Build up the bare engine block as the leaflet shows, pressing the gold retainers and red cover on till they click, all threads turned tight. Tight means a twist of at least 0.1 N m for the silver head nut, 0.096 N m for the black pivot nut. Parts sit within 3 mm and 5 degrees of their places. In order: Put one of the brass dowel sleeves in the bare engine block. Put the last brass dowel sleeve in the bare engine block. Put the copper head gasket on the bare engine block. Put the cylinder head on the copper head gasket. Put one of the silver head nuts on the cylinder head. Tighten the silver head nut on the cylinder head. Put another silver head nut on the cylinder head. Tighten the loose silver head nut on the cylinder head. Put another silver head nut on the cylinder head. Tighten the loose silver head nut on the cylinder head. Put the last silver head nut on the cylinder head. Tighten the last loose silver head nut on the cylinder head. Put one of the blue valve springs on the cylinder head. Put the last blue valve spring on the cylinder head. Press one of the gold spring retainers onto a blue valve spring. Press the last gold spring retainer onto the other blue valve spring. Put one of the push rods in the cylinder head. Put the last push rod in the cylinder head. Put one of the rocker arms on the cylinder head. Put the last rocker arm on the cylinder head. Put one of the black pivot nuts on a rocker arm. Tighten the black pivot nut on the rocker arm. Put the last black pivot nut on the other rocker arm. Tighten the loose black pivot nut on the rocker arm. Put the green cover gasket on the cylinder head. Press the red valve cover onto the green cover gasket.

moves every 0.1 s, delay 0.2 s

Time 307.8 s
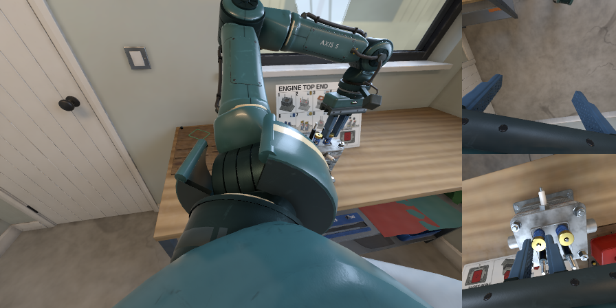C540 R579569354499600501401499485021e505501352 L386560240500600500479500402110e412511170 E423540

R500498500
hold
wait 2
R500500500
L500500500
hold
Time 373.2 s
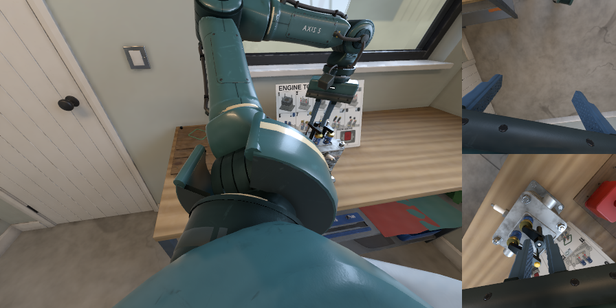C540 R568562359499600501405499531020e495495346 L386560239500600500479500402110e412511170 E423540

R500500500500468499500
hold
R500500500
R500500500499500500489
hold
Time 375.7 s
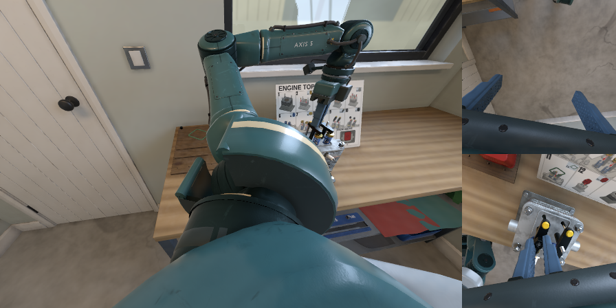C540 R568562358499600500587501549013e494517357 L386560239500600500479500402110e412511170 E423540

R499501500500554500500
R499501500500554500500
R499501501500551500510
R499501501500534500507
R499501500499515500500
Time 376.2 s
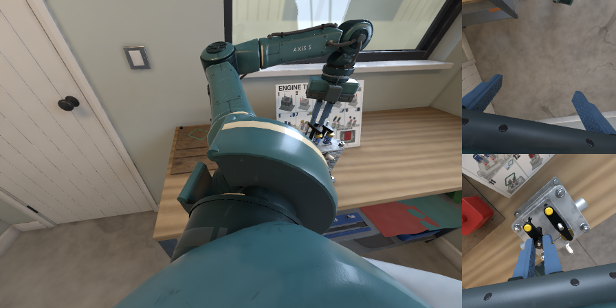C540 R568562359499600501583501444014e495522359 L386560239500600500479500402110e412511170 E423540

hold
R500500500500501500500
hold
hold
hold
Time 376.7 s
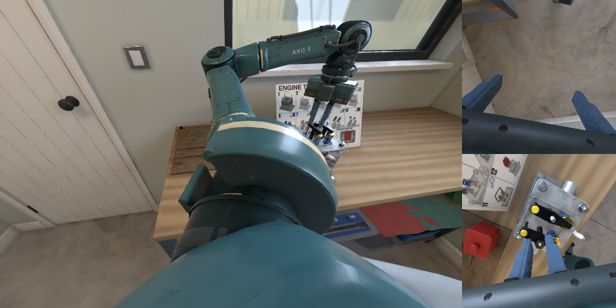C540 R568562359499600500574501433020e494522359 L386560239500600500479500402110e412511170 E423540

hold
R500499500500476500500
R501499500500453500500
R501500500500445500500
R500500500500445500500
R500500500500445500500e498487496
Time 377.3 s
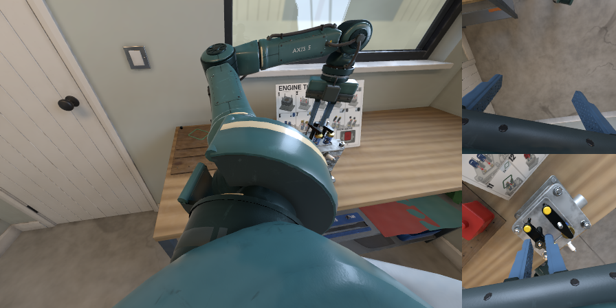C540 R568562359499600500598501483020e494520358 L386560239500600500479500402110e412511170 E423540

R500500500500445500500
R500500500500445500500
R500499499500445500500
R500499499500445500500
R500500500500445500500
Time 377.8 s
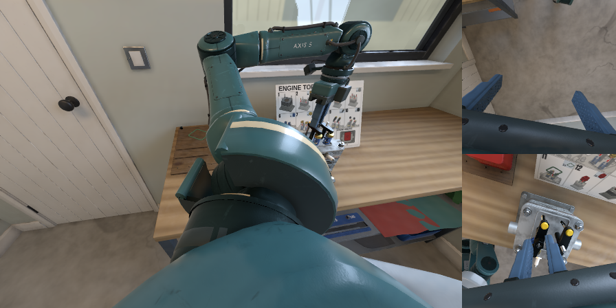C540 R568562358499600501565500576020e493514356 L386560239500600500479500402110e412511170 E423540

R500500500499445500500e500485493
R501500500499445500500
R501499500500445500500
R500500500500445500500
R500500500500445500500
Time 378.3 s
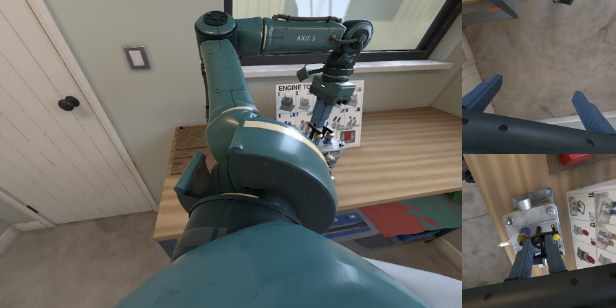C540 R568562359499600501456499590020e493506353 L386560239500600500479500402110e412511170 E423540

R500500500500445500500e503480488
R501500500500445500500
R501499500500445500500
R500499500499445499500
R500500500500449499500
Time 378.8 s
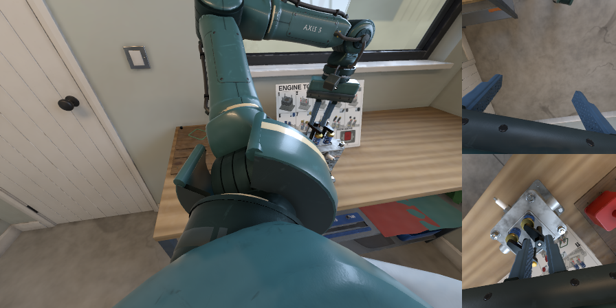C540 R568562359499600501402499518020e495495346 L386560239500600500479500402110e412511170 E423540

R500500500500468500500
hold
R500500500
R500500500500500500489
hold
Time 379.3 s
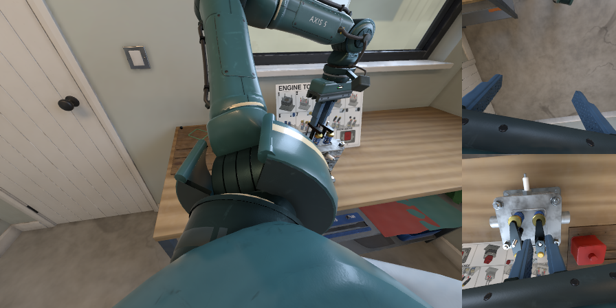C540 R568562359499600500405499469020e496491343 L386560239500600500479500402110e412511170 E423540

R500500500
hold
R501500500500504500500
R501500500500523500500e497506505
R501500500500544499500
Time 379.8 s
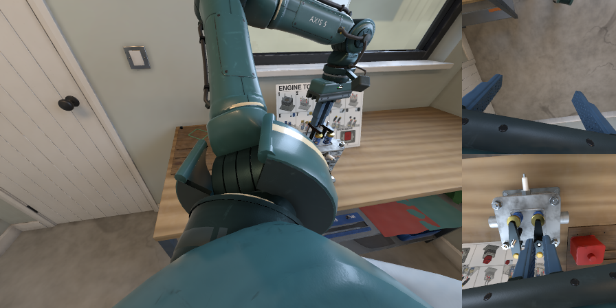C540 R568562359499600500404499470013e496491343 L386560239500600500479500402110e412511170 E423540

R501500500500553499500
R501500501500555500500
R501501501500555500500e497517511
R501501501500555500500
R500501501500555500500
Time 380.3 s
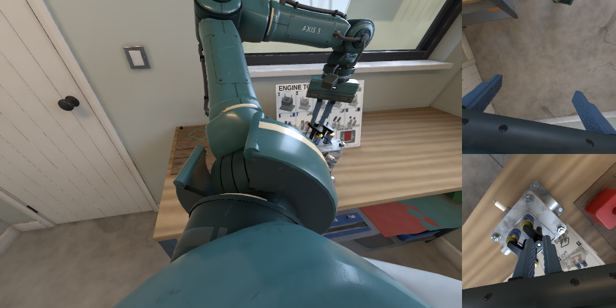C540 R568562359499600500419499559013e494500349 L386560239500600500479500402110e412511170 E423540

R500501501500555499500
R500501501500555499500
R500501500500554500500e500514507
R500501500500554500500
R500501500500555500500
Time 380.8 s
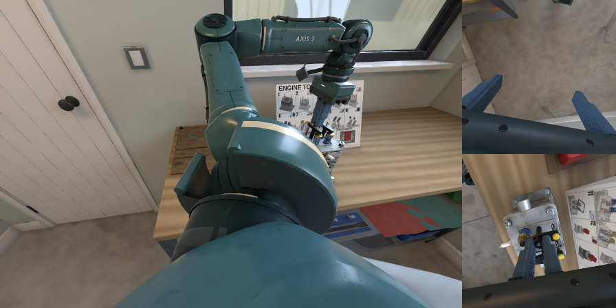C540 R568562358499600500509500600013e493510354 L386560239500600500479500402110e412511170 E423540

R500501500500554500500
R500501500500555500500
R500501500500554500500e501509503
R499501500500553500500
R499501500500554500500
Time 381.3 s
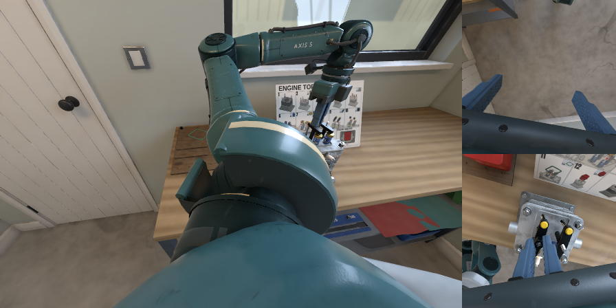C540 R568562359499600500590501543013e494517357 L386560239500600500479500402110e412511170 E423540

R499501500500555500500
R499501500500555500500
R499501500500551500510
R499501500500533500507
R499501500500515500500
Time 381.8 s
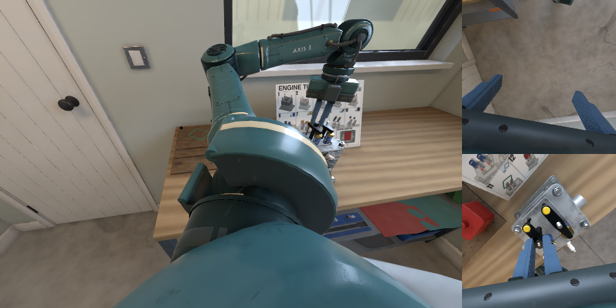C540 R568562359499600501584501446017e495522359 L386560239500600500479500402110e412511170 E423540

hold
hold
hold
hold
R500500500500477500500e498493498
R500500500500454500500
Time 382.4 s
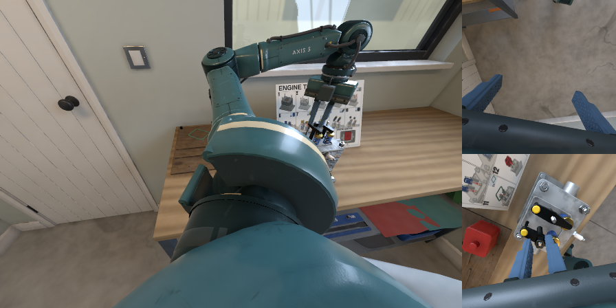C540 R568562358499600501576501435020e495523359 L386560239500600500479500402110e412511170 E423540

R501499500500445500500
R501500500500444500500
R500500500500445500500
R500500500500445500500
R500500500500445500500
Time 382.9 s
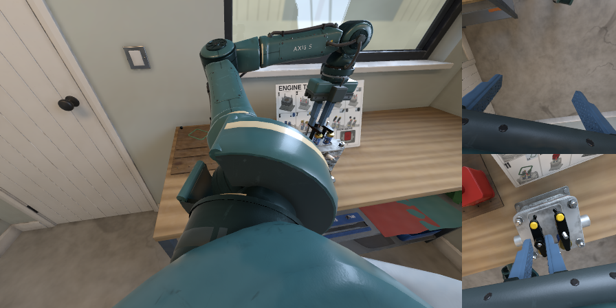C540 R568562359499600500596501527020e494518358 L386560239500600500479500402110e412511170 E423540

R500500500500445500500
R500500500500446500500
R500500500500445500500e499484493
R501499500500445500500
R501499499500445500500
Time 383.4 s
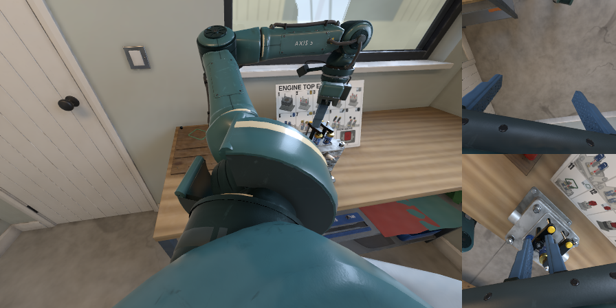C540 R568562359499600501515500599020e493511355 L386560239500600500479500402110e412511170 E423540

R500500500500445500500
R500500500500445500500
R500500500500445500500
R500500500500445500500
R500500500500445500500e503480488
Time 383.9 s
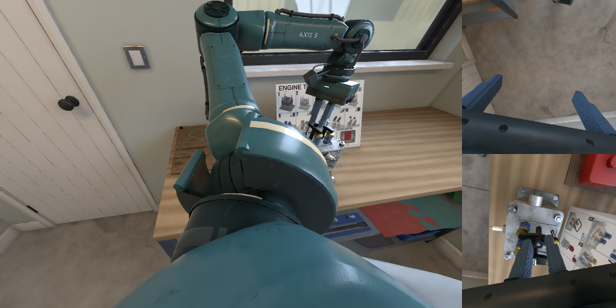C540 R568562359499600501429499570020e494502351 L386560239500600500479500402110e412511170 E423540

R501500500500445499500
R501500500500445499500
R500500500500449500500
R500500500500469500500
R500500500500490500500
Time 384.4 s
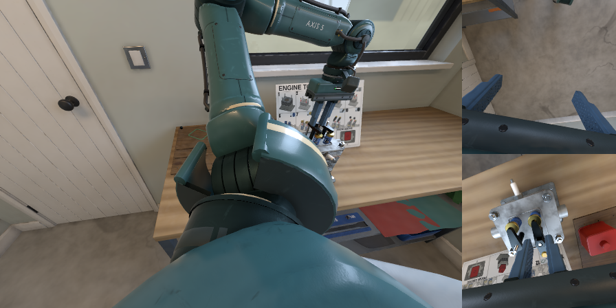C540 R568562359499600501403499475020e496492344 L386560239500600500479500402110e412511170 E423540

hold
R500500500499500500489
hold
hold
hold
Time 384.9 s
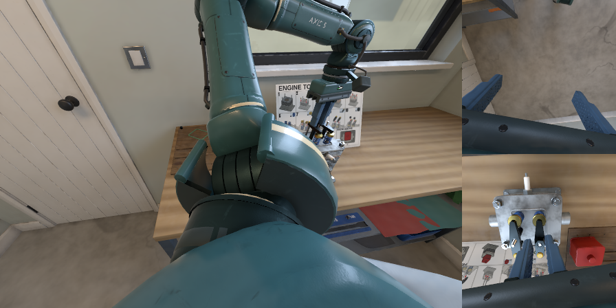C540 R568562359499600500406499466014e496491343 L386560239500600500479500402110e412511170 E423540

R501500500501504499500
R501500500501523499500
R501500500500543500500e496514511
R501500500500553500500
R501500500500555500500
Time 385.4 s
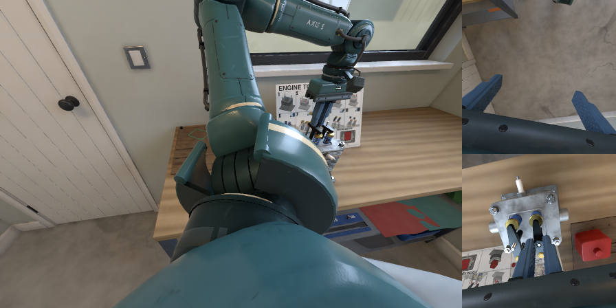C540 R568562358499600501400499498013e495494346 L386560239500600500479500402110e412511170 E423540

R501500501500555500500
R500500501500554500500e497517510
R500500501500555499500
R500500501500555499500
R500500500500554500500
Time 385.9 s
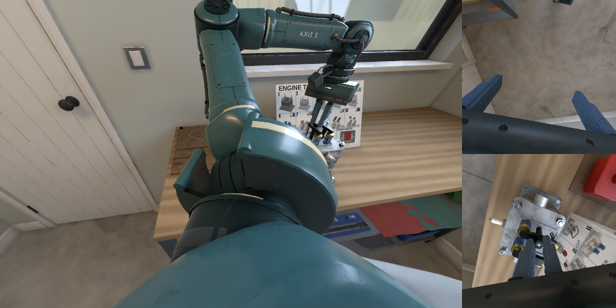C540 R568562359499600500457499590013e493505352 L386560239500600500479500402110e412511170 E423540

R500500500500554500500e501513506
R500501500500555500500
R500501501500554500500
R500501501500554500500
R500501500500554500500
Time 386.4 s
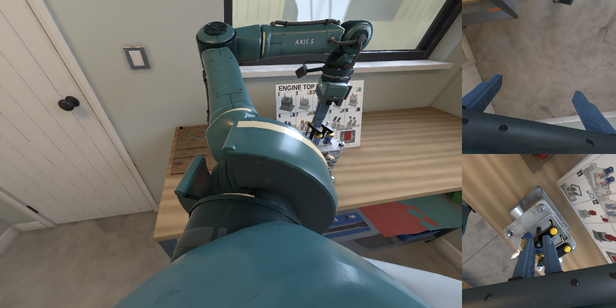C540 R568562359499600500546500589013e493513356 L386560239500600500479500402110e412511170 E423540

R500501500500554499500e500509503
R499501500500555499500
R499501500500554500500
R499501500500554500500
R499501500500555500500
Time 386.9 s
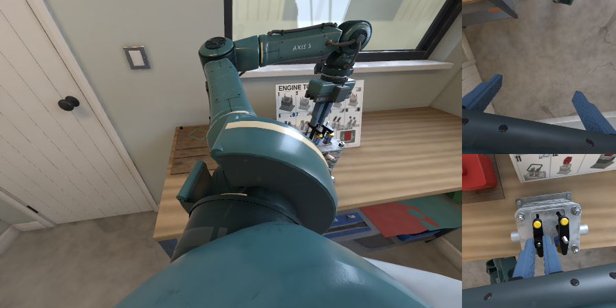C540 R568562358499600500600501506013e494519358 L386560239500600500479500402110e412511170 E423540

R499501500500551500510
R499501501500534500507
R499501500500515500500
hold
R500500500500501500500
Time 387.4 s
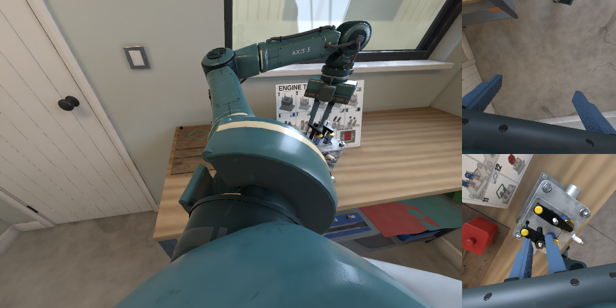C540 R568562358499600500578501438020e495523359 L386560239500600500479500402110e412511170 E423540

hold
hold
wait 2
R500500500500476500500e499493498
R500500500500453500500
R501499499500445500500
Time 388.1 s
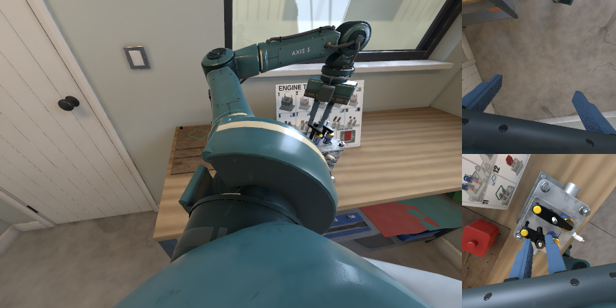C540 R568562359499600500581501441020e494522359 L386560239500600500479500402110e412511170 E423540

R501499500500446500500
R500500500500445500500
R500500500500445500500
R500500500500446500500
R500500500500445501500
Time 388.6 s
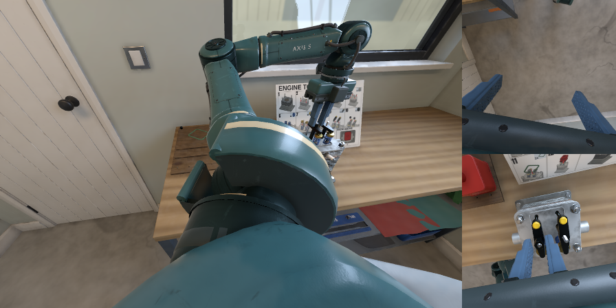C540 R568562359499600500592500540020e493517357 L386560239500600500479500402110e412511170 E423540

R500500499499444500500
R500500500500445500500e499485494
R500500500500445500500
R501500500500445500500
R501500500500445500500
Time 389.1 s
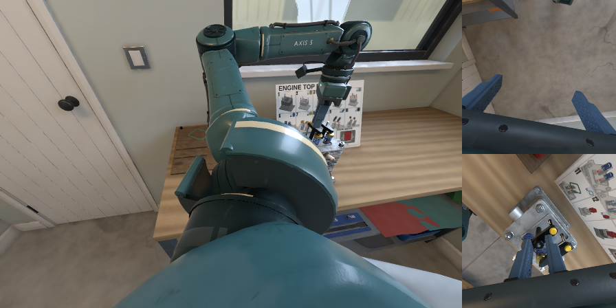C540 R568562359499600501512499599020e493510354 L386560240500600500479500402110e412511170 E423540

R500500500500445500500
R500499500500445500500e501481490
R500499500500445500500
R501500500500444500500
R500500500500445499500
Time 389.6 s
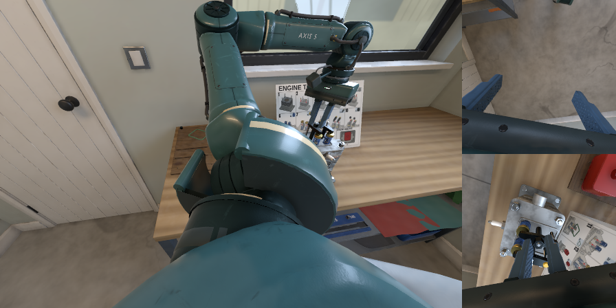C540 R568562359499600501420499560020e494501350 L386560239500600500479500402110e412511170 E423540

R500500500500445499500
R500500499499449500500e506480486
R501500500499468500500
R501500500500489500500
hold
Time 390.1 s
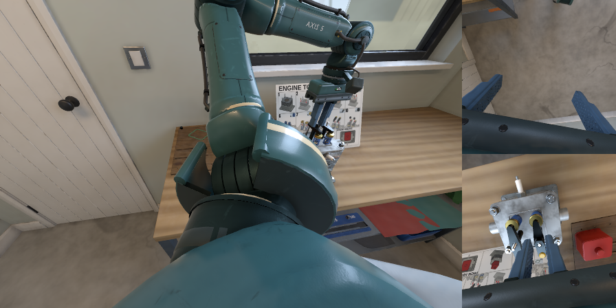C540 R568562359499600500406499467020e496491344 L386560239500600500479500402110e412511170 E423540

R500500500500500500480
hold
R500500500
hold
R501500500500504499500
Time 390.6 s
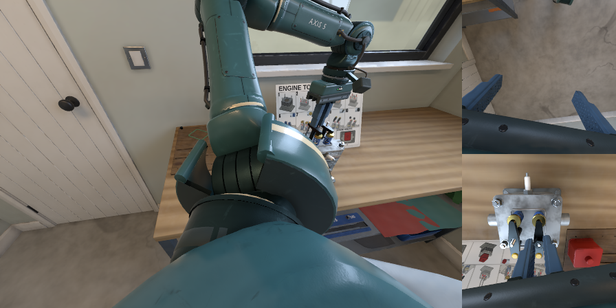C540 R568563359499600500407499463013e497491343 L386560240500600500479500402110e412511170 E423540

R501500500500522499500
R501500500500541500500
R501500501500549500500
R501500501500552500500
R501500501500551499500e497517510
